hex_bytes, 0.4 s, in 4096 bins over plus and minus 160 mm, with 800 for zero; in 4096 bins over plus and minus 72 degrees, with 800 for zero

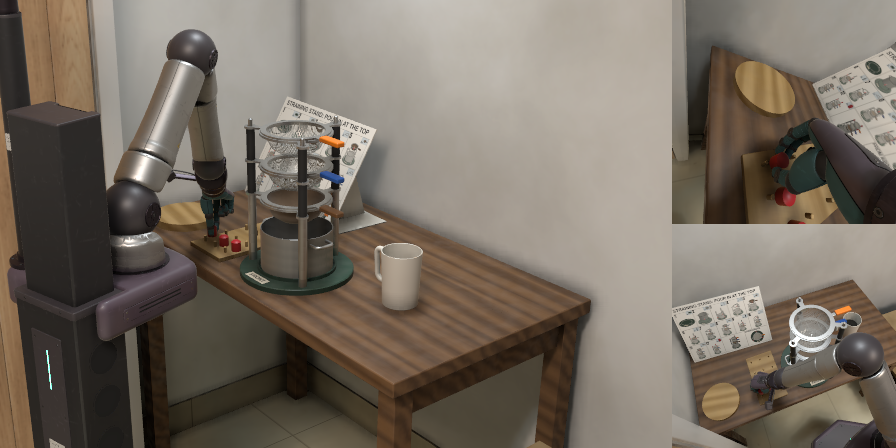R -300 893 2245, 0 100 0, 0 0 100, 17, tips 15 31 124, 24 64 125, 7 63 125, -10 40 63, -21 40 57. Base. Camera 937, 0 36 93, 100 -1 0

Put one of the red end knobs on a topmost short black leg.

7D17DD38887680080FFA67FB80C7FD7FD7F08018008008008017FF7DC7F98107E4800800800
